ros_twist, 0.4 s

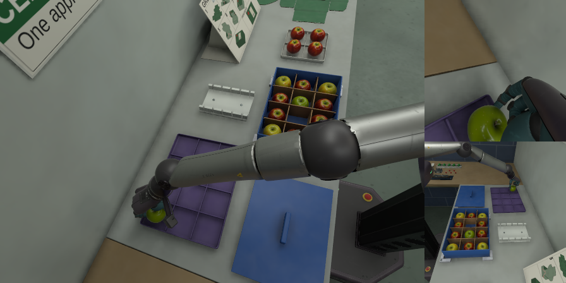R 768 313 48, 2 1 -100, 83 55 2, 38, tips 15 10 125, 15 81 126, 6 44 63, -10 42 57, -22 41 51. Base. Camera 451 376 770, 27 -42 -87, -94 -33 -13

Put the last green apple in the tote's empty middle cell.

twist: {linear: {x: -0.011, y: -0.013, z: 0.133}, angular: {x: 0.01, y: 0.00, z: 0.03}}
gripper: {position: 0.022}
thumb: {thumb_x: 0.000, thumb_y: 0.000, thumb_z: 0.000}
index: {index_x: 0.000, index_y: 0.000, index_z: 0.000}
middle: {middle_x: 0.000, middle_y: 0.000, middle_z: 0.000}
ring: {ring_x: 0.001, ring_y: 0.004, ring_z: -0.002}
little: {little_x: 0.000, little_y: 0.000, little_z: 0.000}
cmd_vel: {linear: {x: 0.000, y: 0.000}, angular: {z: 0.000}}
